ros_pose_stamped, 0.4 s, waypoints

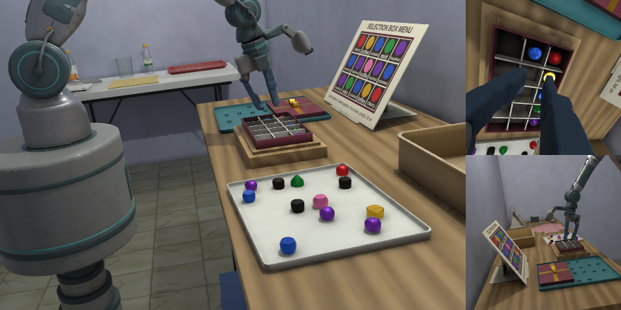R 576 -94 108, 22 -7 -97, 92 -32 23, 27. Base. Camera -7 -1086 376, 39 86 -33, 89 -44 -11
pose: {position: {x: 0.5763, y: -0.0941, z: 0.1079}, orientation: {x: 0.808, y: 0.577, z: 0.071, w: 0.095}}
gripper: {position: 0.0269}
base: {forward: 0.0000, left: 0.0000, turn_left: 0.000}

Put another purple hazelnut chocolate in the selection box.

pose: {position: {x: 0.5252, y: -0.2415, z: 0.1103}, orientation: {x: 0.808, y: 0.578, z: 0.068, w: 0.094}}
gripper: {position: 0.0319}
base: {forward: 0.0001, left: 0.0002, turn_left: 0.000}
